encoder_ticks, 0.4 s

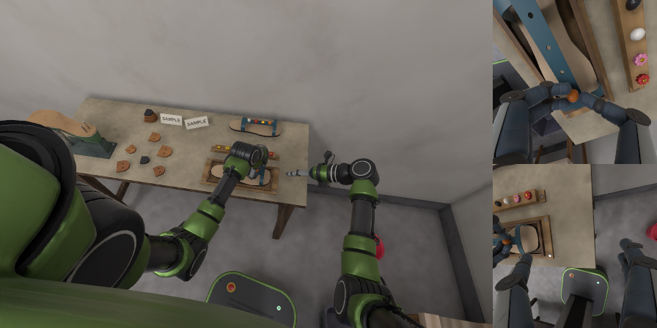R joints -5 11 83 57 -86 79, 572 -45 113, 23 31 -92, 20 -94 -26, 126, tips 0 -75 146, 12 74 147, -12 74 147. L joints -6 4 89 11 -52 164, 563 156 62, 4 -1 -100, 95 -32 4, 10, tips 0 14 130, 12 -13 130, -12 -13 131. Torso joints 712. Camera 97 24 922, 48 18 -86, 36 -93 0
1990,2178,2991,2695,1075,2943,126,0,-75,146,12,74,147,-12,74,147,1983,2094,3061,2169,1456,3912,10,0,14,130,12,-13,130,-12,-13,131,712

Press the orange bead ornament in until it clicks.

1990,2178,2990,2695,1075,2943,126,0,-75,146,12,74,147,-12,74,147,1988,2106,3074,2169,1431,3912,23,0,21,130,12,-20,130,-12,-20,131,712
